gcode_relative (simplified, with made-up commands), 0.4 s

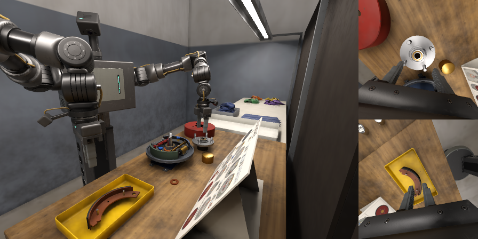R 550 -225 173, 0 0 -100, -100 5 0, 22. L 503 359 128, 0 0 -100, 88 -47 0, 74. Base. Camera 1039 -355 425, -68 68 -27, 70 71 2

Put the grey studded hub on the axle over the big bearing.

T2 G91 G1 X0.8 Y10.5 Z-18.7 A-0.3 B-0.3 C-0.9 S74.1
